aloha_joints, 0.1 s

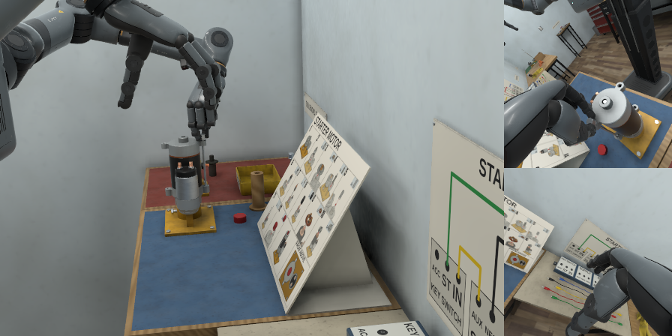R joints 56 79 -16 111 -102 96 -141, 502 -219 1285, 0 0 -100, 100 0 0, 96, tips 17 -13 122, 29 106 123, 6 107 125, -18 107 121. L joints 48 99 -69 80 -39 85 60, 444 433 1063, 2 -1 -100, 22 98 0, 0, tips 15 -36 123, 24 -58 124, 6 -44 70, -13 -40 61. Torso joints 737. Base. Camera 675 -1080 1461, -7 95 -31, 100 6 -5
[0.837, 1.726, -1.209, 1.396, -0.679, 1.490, 1.051, 0.00, 0.015, -0.036, 0.123, 0.024, -0.058, 0.124, 0.006, -0.044, 0.070, -0.013, -0.040, 0.061, 0.981, 1.385, -0.286, 1.939, -1.772, 1.675, -2.455, 1.00, 0.017, -0.013, 0.122, 0.029, 0.106, 0.123, 0.006, 0.107, 0.125, -0.018, 0.107, 0.121, 0.737, 0.000, 0.000, 0.000]

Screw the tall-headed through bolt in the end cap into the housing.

[0.956, 1.591, -1.230, 1.295, -0.891, 1.749, 0.761, 0.00, 0.019, -0.050, 0.117, 0.024, -0.045, 0.119, 0.006, -0.044, 0.067, -0.013, -0.040, 0.059, 0.976, 1.388, -0.283, 1.940, -1.770, 1.672, -2.457, 1.00, 0.017, -0.013, 0.122, 0.029, 0.106, 0.124, 0.006, 0.107, 0.125, -0.018, 0.107, 0.121, 0.737, 0.000, 0.000, -0.001]
